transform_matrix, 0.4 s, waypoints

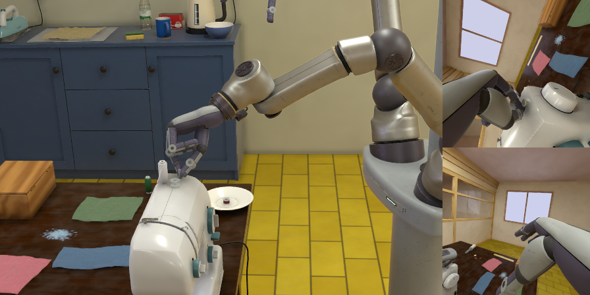R 476 -101 546, 52 48 -71, 85 -20 50, 106, tips 16 -12 136, 28 115 137, 5 116 138, -18 116 134. L 727 295 283, 32 48 -82, -92 36 -16, 0, tips 16 -42 135, 23 -52 134, 5 -32 79, -11 -28 71. Camera 878 1680 890, -16 -91 -37, -98 19 -4
right matrix: -0.098 0.846 0.525 0.476 0.857 -0.197 0.476 -0.101 0.506 0.496 -0.706 0.546; gripper: 0.106; thumb: 0.016 -0.012 0.136; index: 0.028 0.115 0.137; middle: 0.005 0.116 0.138; ring: -0.018 0.116 0.134
left matrix: -0.215 -0.921 0.325 0.727 -0.802 0.356 0.480 0.295 -0.557 -0.157 -0.815 0.283; gripper: 0.000; thumb: 0.016 -0.042 0.135; index: 0.023 -0.052 0.134; middle: 0.005 -0.032 0.079; ring: -0.011 -0.028 0.071

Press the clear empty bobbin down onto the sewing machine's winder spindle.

right matrix: -0.097 0.846 0.524 0.476 0.857 -0.197 0.476 -0.100 0.506 0.495 -0.706 0.545
left matrix: -0.215 -0.922 0.323 0.727 -0.802 0.355 0.480 0.297 -0.558 -0.156 -0.815 0.285; thumb: 0.016 -0.040 0.135; index: 0.023 -0.054 0.134; ring: -0.011 -0.028 0.070
